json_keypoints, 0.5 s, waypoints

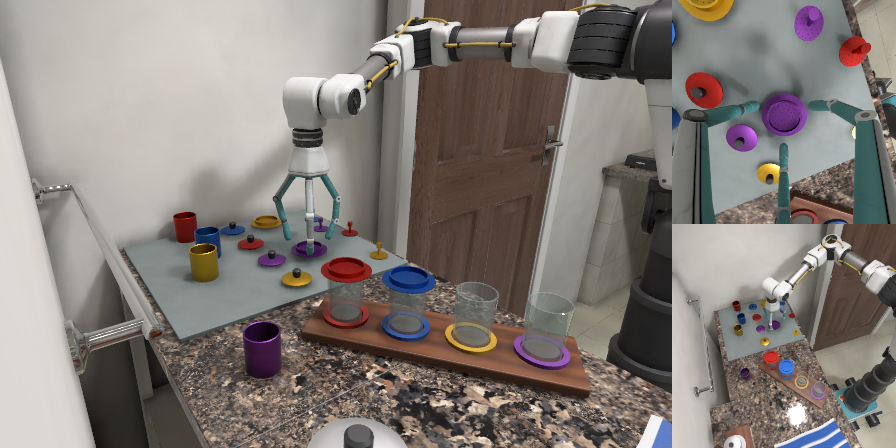R 473 -518 948, 0 -1 -100, -51 86 0, 85, tips 0 -49 199, 42 24 199, -42 24 199. Base. Camera 929 217 1310, -54 -76 -35, -81 58 1
{"arm": {"points": [473.5, -517.4, 1068.3, 499.7, -563.4, 948.5, 446.7, -473.1, 948.0], "thumb": [0.0, -49.1, 199.0], "index": [42.0, 24.2, 199.2], "middle": [-42.2, 24.1, 199.3]}, "base": [0.0, 0.0, 0.000]}

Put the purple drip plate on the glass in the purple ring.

{"arm": {"points": [473.0, -518.3, 1055.7, 499.8, -563.6, 935.7, 447.5, -472.4, 935.6], "thumb": [0.0, -48.5, 199.0], "index": [42.1, 24.5, 199.2], "middle": [-41.7, 24.0, 199.4]}, "base": [0.0, 0.3, 0.000]}
